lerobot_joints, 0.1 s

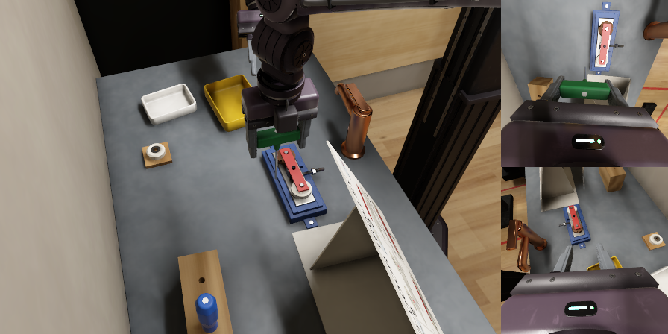R joints 27 50 -48 115 -53 -6 -136, 406 -25 168, 12 74 -66, 99 -16 0, 45. L joints 113 46 -126 110 -67 8 -120, 455 224 207, 1 -1 -100, -100 0 -1, 76. Torso joints 881. Base. Camera 612 704 774, -14 -61 -78, -97 24 -2
{"right_j1.pos": 26.9, "right_j2.pos": 50.0, "right_j3.pos": -47.7, "right_j4.pos": 115.2, "right_j5.pos": -52.9, "right_j6.pos": -6.3, "right_j7.pos": -135.8, "right_grip.pos": 40, "left_j1.pos": 113.0, "left_j2.pos": 46.1, "left_j3.pos": -125.7, "left_j4.pos": 109.5, "left_j5.pos": -66.8, "left_j6.pos": 8.5, "left_j7.pos": -119.7, "left_grip.pos": 69, "t1.pos": 881.2, "forward.pos": 0.0, "left.pos": 0.0, "turn_left.pos": 0.0}

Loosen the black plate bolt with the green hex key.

{"right_j1.pos": 26.8, "right_j2.pos": 50.0, "right_j3.pos": -47.8, "right_j4.pos": 115.1, "right_j5.pos": -52.8, "right_j6.pos": -6.3, "right_j7.pos": -135.9, "right_grip.pos": 40, "left_j1.pos": 113.6, "left_j2.pos": 44.9, "left_j3.pos": -126.1, "left_j4.pos": 113.8, "left_j5.pos": -65.7, "left_j6.pos": 7.5, "left_j7.pos": -131.2, "left_grip.pos": 60, "t1.pos": 881.9, "forward.pos": 0.0, "left.pos": -0.2, "turn_left.pos": 0.0}
